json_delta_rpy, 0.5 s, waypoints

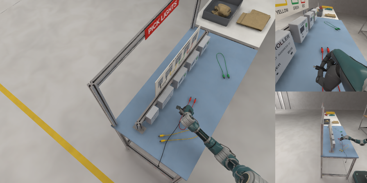R 543 -503 931, 48 -11 -87, -23 -97 0, 1, tips 18 34 106, 19 56 108, 6 45 63, -10 43 56, -22 42 51. Base. Camera 406 111 2252, 35 -37 -86, -82 -56 -9

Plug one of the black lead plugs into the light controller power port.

{"arm": {"position": {"x": 89.4, "y": 21.6, "z": -28.2}, "rotation": {"roll": 0.0, "pitch": -0.2, "yaw": 9.8}, "grip": 0.00, "thumb": {"thumb_x": 0.9, "thumb_y": 12.1, "thumb_z": -6.0}, "index": {"index_x": 2.5, "index_y": -11.1, "index_z": -7.3}, "middle": {"middle_x": 0.0, "middle_y": 0.1, "middle_z": 0.0}, "ring": {"ring_x": -0.9, "ring_y": 1.2, "ring_z": -0.5}, "little": {"little_x": 0.7, "little_y": -0.8, "little_z": 0.8}}, "base": {"forward": 0.0, "left": 0.2, "turn_left": 0.0}}
